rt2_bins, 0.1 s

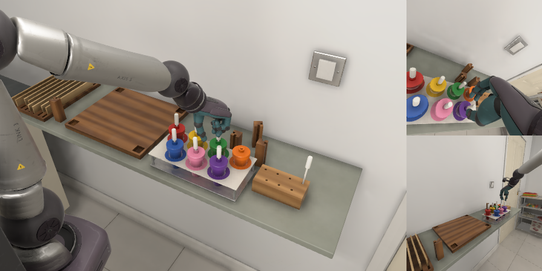R 421 -273 178, -2 -1 -100, 76 -65 0, 25, tips 15 27 125, 24 67 125, 7 67 125, -9 40 66, -22 39 60. Base. Camera -289 -422 762, 76 18 -63, 23 -97 -1

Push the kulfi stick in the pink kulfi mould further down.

0 130 135 124 129 127 131 189 128 128 128 128 128 128 128 128 128 128 128 128 128 128 128 128 128 128
